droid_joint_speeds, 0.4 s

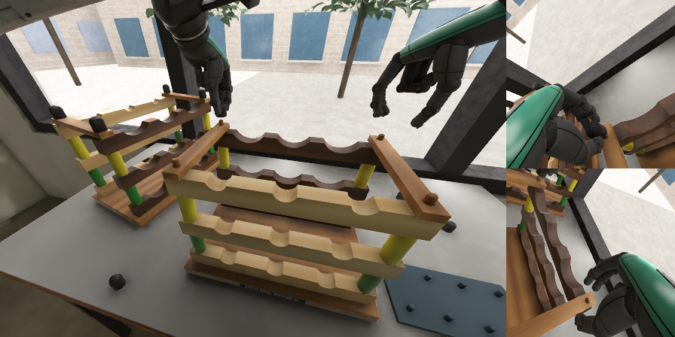R joints 150 68 -98 106 106 -81 16, 496 -247 1111, 1 -1 -100, 90 43 0, 41, tips 14 19 125, 24 75 125, 6 74 125, -10 40 66, -21 39 60. L joints 130 30 -87 82 85 -81 42, 618 64 1090, 0 0 -100, -98 20 0, 17, tips 15 -30 124, 24 -63 125, 6 -62 125, -10 -42 56, -22 -42 51. Torso joints 147. Base. Head -1 20. Camera 208 -2 1202, 82 -2 -57, -2 -100 0

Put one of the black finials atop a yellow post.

[0.00, 0.00, 0.00, 0.00, 0.00, 0.00, 0.00, 0.57, 0.000, 0.000, 0.000, 0.000, 0.000, 0.000, 0.000, 0.000, 0.000, 0.000, 0.000, 0.000, 0.000, 0.000, 0.000, 0.00, 0.01, -0.01, 0.03, -0.02, 0.02, 0.01, 0.97, 0.000, 0.000, 0.000, 0.000, 0.000, 0.000, 0.000, 0.000, 0.000, 0.000, 0.000, 0.000, 0.000, 0.000, 0.000, 0.000, 0.000, 0.000, 0.000, 0.00, 0.00]
